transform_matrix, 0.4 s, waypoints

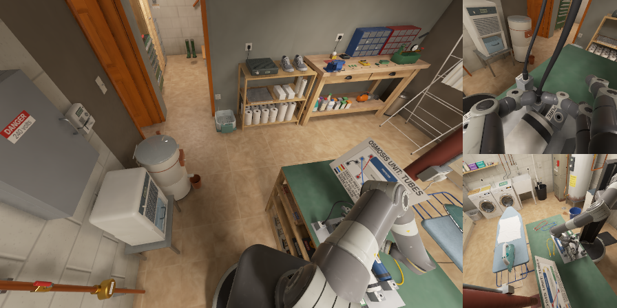R 461 -250 88, 38 79 -47, 91 -41 4, 6, tips 0 -18 158, 30 94 176, 0 12 160, -30 95 177. Base. Camera 13 182 997, 61 21 -76, 33 -95 0
matrix: 0.165 0.909 0.382 0.461 0.444 -0.414 0.795 -0.250 0.881 0.038 -0.472 0.088; gripper: 0.006; thumb: 0.000 -0.018 0.158; index: 0.030 0.094 0.176; middle: 0.000 0.012 0.160; ring: -0.030 0.095 0.177
base: 0.000 0.000 0.000

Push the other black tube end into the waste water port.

matrix: 0.168 0.909 0.382 0.460 0.447 -0.416 0.792 -0.252 0.879 0.038 -0.476 0.077; gripper: 0.000; thumb: 0.000 -0.003 0.149; middle: 0.000 -0.010 0.145; ring: -0.030 0.094 0.177
